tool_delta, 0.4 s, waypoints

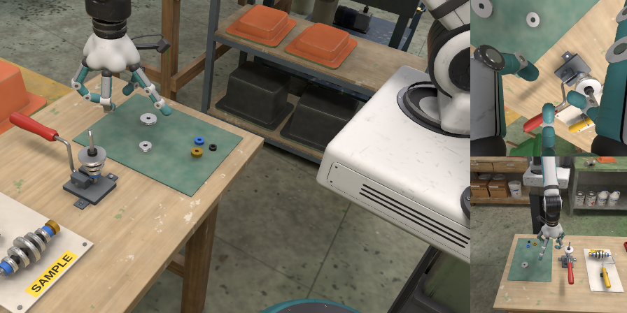R -182 544 775, 0 100 0, -59 0 -81, 49, tips 0 -32 133, 109 -35 132, 19 26 133, -19 26 133, -112 -36 129. Base. Camera 709, 8 65 76, 99 -12 0

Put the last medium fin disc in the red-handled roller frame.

R450370586500500500499t500500500i503499497m500500499r500500500l500500500 B500500500
